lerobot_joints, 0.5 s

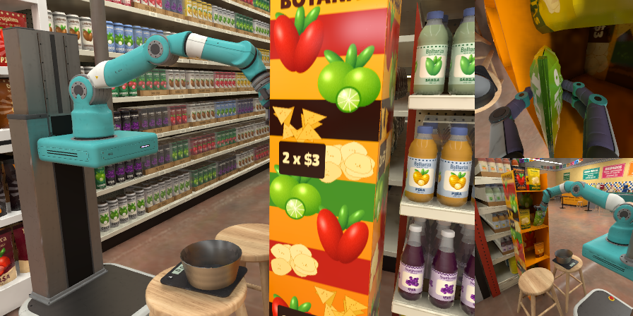R joints -12 60 43 -23 48 4, 718 112 912, 59 1 -81, 81 2 59, 38, tips 0 -35 122, 10 17 122, -10 17 123. Torso joints 496. Camera 1068 -825 1020, -47 86 -20, 88 48 -1
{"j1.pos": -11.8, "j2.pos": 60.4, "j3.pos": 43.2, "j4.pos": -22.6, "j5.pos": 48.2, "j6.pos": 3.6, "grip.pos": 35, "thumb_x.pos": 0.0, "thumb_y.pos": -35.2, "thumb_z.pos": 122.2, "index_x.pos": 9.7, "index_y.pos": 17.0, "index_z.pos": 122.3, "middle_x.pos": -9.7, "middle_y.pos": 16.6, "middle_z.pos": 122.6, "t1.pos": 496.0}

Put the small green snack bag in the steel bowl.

{"j1.pos": -13.3, "j2.pos": 43.0, "j3.pos": 73.4, "j4.pos": -24.0, "j5.pos": 33.9, "j6.pos": 14.7, "grip.pos": 19, "thumb_x.pos": 0.0, "thumb_y.pos": -22.2, "thumb_z.pos": 120.2, "index_x.pos": 9.7, "index_y.pos": 8.0, "index_z.pos": 120.3, "middle_x.pos": -9.7, "middle_y.pos": 7.6, "middle_z.pos": 119.6, "t1.pos": 496.1}
